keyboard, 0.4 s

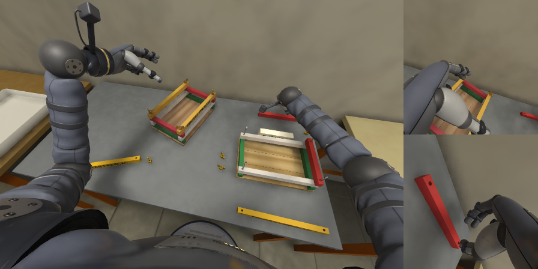R 414 539 542, 57 82 1, -2 0 100, 29, tips 15 25 124, 24 69 125, 6 69 125, -10 40 66, -22 39 59. L -140 264 446, 78 58 21, 25 1 -97, 96, tips 15 12 123, 23 -106 124, 6 -106 125, -10 -40 67, -22 -39 60. Base. Camera 624, 0 81 59, 100 0 0

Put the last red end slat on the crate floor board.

R> a5 f20 w20 e11 l1 x1
